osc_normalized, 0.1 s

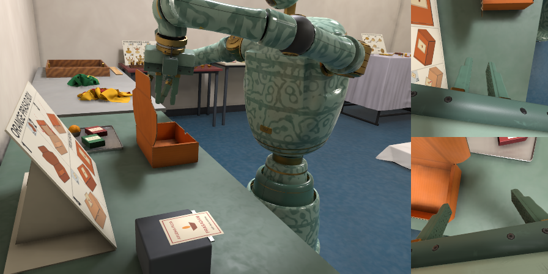R 471 -313 156, 45 1 -89, 15 -99 7, 101. L 657 106 253, -3 -23 -97, -89 45 -8, 24. Base. Camera 1038 761 428, -58 -74 -34, -80 60 4

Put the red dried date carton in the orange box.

[0.000, 0.000, 0.000, 0.000, 0.000, 0.000, -0.84, 0.000, 0.000, 0.000, 0.000, 0.000, 0.000, 0.56, -0.008, -0.142, 0.036]
